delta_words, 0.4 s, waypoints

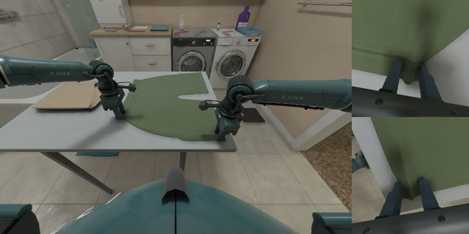R 171 382 282, -1 100 1, 5 -1 100, 30. L -256 381 399, 0 100 1, 0 1 -100, 30. Base. Head 0 45. Camera 1196, 0 71 71, 100 0 0

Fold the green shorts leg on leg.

R down 1 near 1 close 3 L left 1 down 2 near 1 close 3 B500500500 E500500
